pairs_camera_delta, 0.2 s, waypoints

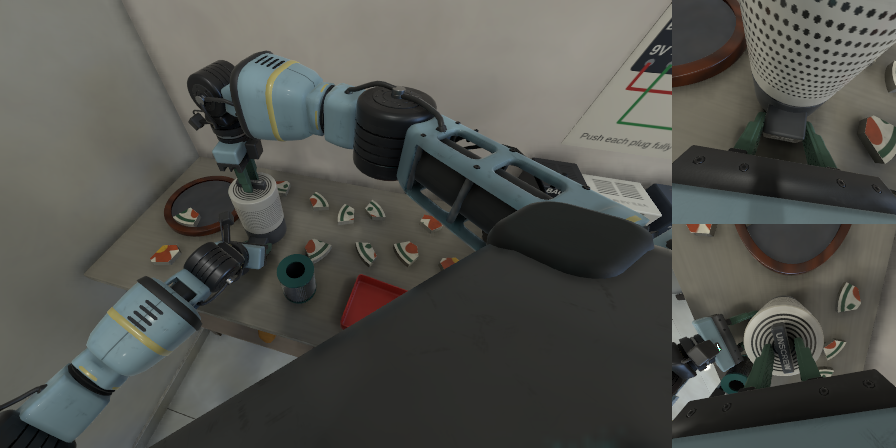R -199 -99 595, 0 63 78, 14 -77 62, 30. L -209 59 676, 9 -10 99, 99 11 -8, 50. Base. Head -30 51. Camera 1351, 0 -63 -78

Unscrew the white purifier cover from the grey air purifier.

R: position x=+0 y=+0 z=+1 rotation rx=-0.3 ry=+0.6 rz=+0.6 grip=+33 | L: position x=+0 y=+0 z=+0 rotation rx=-0.2 ry=-0.1 rz=+0.2 grip=-10 | base forward=+0 left=+1 turn_left=+0.0 | head pan=+0.1 tilt=+0.0
